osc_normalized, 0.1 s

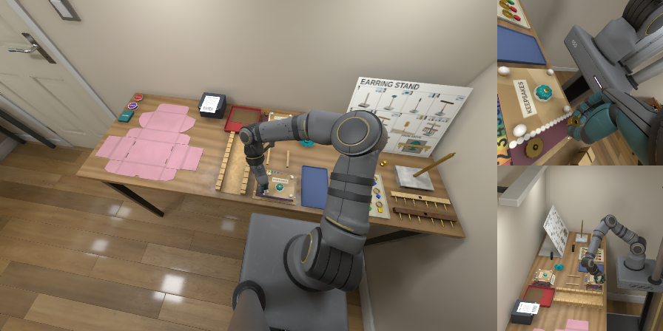R 300 168 61, 1 0 -100, -91 -42 0, 13, tips 12 24 104, 18 51 105, 3 49 105. Base. Head 9 60. Camera 5 170 709, 50 8 -86, 16 -99 0

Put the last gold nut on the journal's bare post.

[0.000, 0.000, 0.000, 0.000, 0.000, 0.000, 1.00, -0.006, -0.019, 0.012, -0.002, 0.016, 0.006, 0.004, 0.010, 0.006, 0.000, 0.000, 0.000, 0.000, 0.000]
